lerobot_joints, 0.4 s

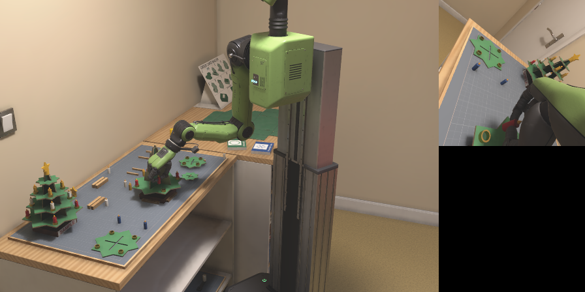R joints -11 10 118 -66 -7, 432 -230 115, 8 -25 -97, 99 14 4, 1, tips 18 34 106, 19 57 108, 6 44 64, -10 42 57. Torso joints 841. Base. Camera 1162 1297 949, -51 -77 -38, -83 56 -1
{"j1.pos": -10.7, "j2.pos": 10.2, "j3.pos": 117.6, "j4.pos": -66.1, "j5.pos": -7.4, "grip.pos": 2, "thumb_x.pos": 17.7, "thumb_y.pos": 34.1, "thumb_z.pos": 106.0, "index_x.pos": 19.0, "index_y.pos": 56.7, "index_z.pos": 108.1, "middle_x.pos": 6.0, "middle_y.pos": 44.5, "middle_z.pos": 64.5, "ring_x.pos": -9.9, "ring_y.pos": 42.2, "ring_z.pos": 57.4, "t1.pos": 840.9, "forward.pos": 0.0, "left.pos": 0.0, "turn_left.pos": 0.0}

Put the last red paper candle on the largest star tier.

{"j1.pos": -12.8, "j2.pos": 9.3, "j3.pos": 118.8, "j4.pos": -65.7, "j5.pos": -7.8, "grip.pos": 0, "thumb_x.pos": 17.9, "thumb_y.pos": 36.8, "thumb_z.pos": 104.7, "index_x.pos": 19.6, "index_y.pos": 52.5, "index_z.pos": 106.2, "middle_x.pos": 6.0, "middle_y.pos": 44.6, "middle_z.pos": 64.5, "ring_x.pos": -9.8, "ring_y.pos": 41.5, "ring_z.pos": 58.1, "t1.pos": 840.9, "forward.pos": 0.0, "left.pos": 0.0, "turn_left.pos": 0.0}
